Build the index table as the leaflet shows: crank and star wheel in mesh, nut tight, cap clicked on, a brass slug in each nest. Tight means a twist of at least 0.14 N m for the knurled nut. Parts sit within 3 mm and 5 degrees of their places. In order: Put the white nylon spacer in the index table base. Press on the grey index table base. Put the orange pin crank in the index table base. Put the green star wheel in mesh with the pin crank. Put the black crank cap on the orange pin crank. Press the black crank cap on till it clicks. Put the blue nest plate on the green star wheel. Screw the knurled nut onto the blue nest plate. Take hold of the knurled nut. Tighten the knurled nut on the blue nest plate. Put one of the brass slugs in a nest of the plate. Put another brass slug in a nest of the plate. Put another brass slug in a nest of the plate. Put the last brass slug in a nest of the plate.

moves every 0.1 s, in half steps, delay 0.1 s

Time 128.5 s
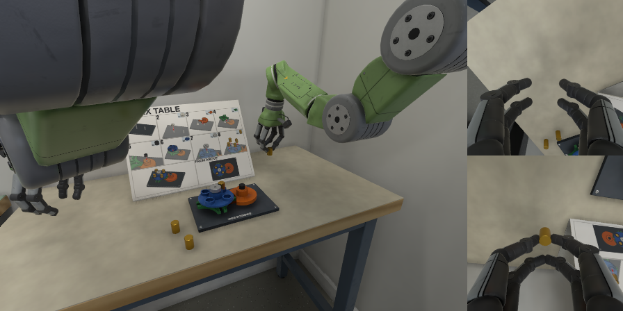C522 R527569438490598519414501449013t518486645i518515645m482505642r482495642e561526356 L399567353500600500514500599043t518530646i518470646m482470646r482530646e457514302

R411494413499478502500i500466481r500522487
R411494413499480502500t500524488
R413492414500480500500
R414492413497478500500t499523489i500467482m500478487
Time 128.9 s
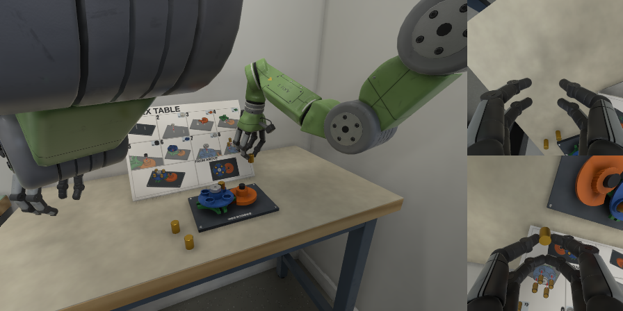C522 R508567420487598517423501437013t519486646i518515645m482505642r482495642e559528348 L399567353500600500514500599043t518530646i518470646m482470646r482530646e457514302

R414494413497478500500
R413494414499478502500m500479487r500521488
R414494415499480502500
R422506422499480502500t500522489i500469484m500480488r500520489
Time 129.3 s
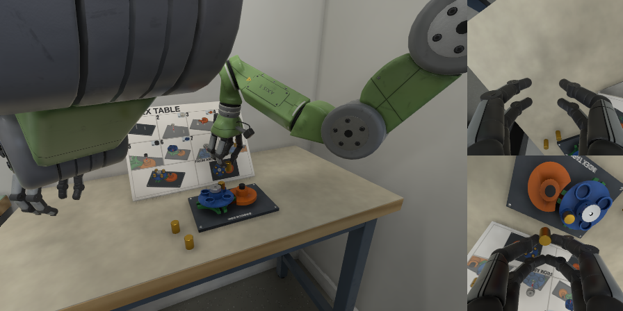C522 R488566401485598515434501425013t518486646i518515645m482505642r482495642e554528344 L399567353500600500514500599043t518530646i518470646m482470646r482530646e457514302

R433518433499482502500m500481489r500519489
R460526457499490502500t500521490i500470485r500518490
R484528482499496502500
R498520493
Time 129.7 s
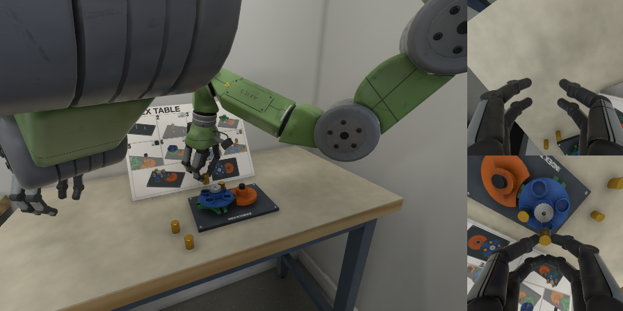C522 R474569387483598513443501418014t518486646i518515646m482505642r482495642e550527342 L399567352500600500514500599043t518530646i518470646m482470646r482530646e457514302

Rt500520490m500482490
hold
hold
hold
